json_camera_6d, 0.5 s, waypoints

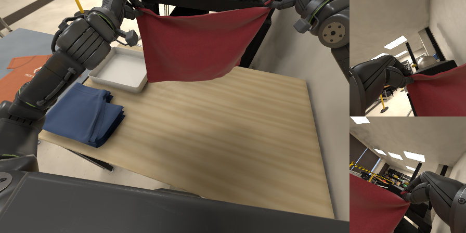R 265 -325 414, -43 -28 86, -8 -94 -34, 0, tips 12 36 104, 19 42 106, 3 40 106, -11 38 102, -23 40 92. L -94 -286 389, 41 -35 84, 8 93 35, 0, tips 13 -35 104, 18 -42 106, 3 -40 106, -11 -38 103, -23 -40 92. Base. Head 8 58. Camera 601, 0 -53 -85
{"right": {"position": [0.265, -0.325, 0.414], "rotation": [-0.901, 0.213, -0.378, -0.077, -0.936, -0.344], "gripper": 0.000, "thumb": [0.012, 0.036, 0.104], "index": [0.019, 0.042, 0.106], "middle": [0.003, 0.040, 0.106], "ring": [-0.011, 0.038, 0.102], "little": [-0.023, 0.040, 0.092]}, "left": {"position": [-0.094, -0.286, 0.389], "rotation": [0.908, 0.080, -0.411, 0.075, 0.934, 0.348], "gripper": 0.000, "thumb": [0.013, -0.035, 0.104], "index": [0.018, -0.042, 0.106], "middle": [0.003, -0.040, 0.106], "ring": [-0.011, -0.038, 0.103], "little": [-0.023, -0.040, 0.092]}, "base": [0.000, 0.000, 0.000], "head": [0.141, 1.013]}

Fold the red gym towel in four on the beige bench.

{"right": {"position": [0.266, -0.326, 0.414], "rotation": [-0.901, 0.212, -0.377, -0.077, -0.936, -0.343], "gripper": 0.000, "thumb": [0.018, 0.070, 0.082], "index": [0.015, 0.021, 0.094], "middle": [0.005, 0.028, 0.098], "ring": [-0.011, 0.038, 0.102], "little": [-0.023, 0.040, 0.092]}, "left": {"position": [-0.093, -0.286, 0.389], "rotation": [0.908, 0.080, -0.410, 0.075, 0.934, 0.349], "gripper": 0.001, "thumb": [0.018, -0.069, 0.083], "index": [0.015, -0.022, 0.095], "middle": [0.005, -0.028, 0.099], "ring": [-0.011, -0.038, 0.103], "little": [-0.023, -0.040, 0.091]}, "base": [0.000, 0.000, 0.000], "head": [0.144, 1.012]}
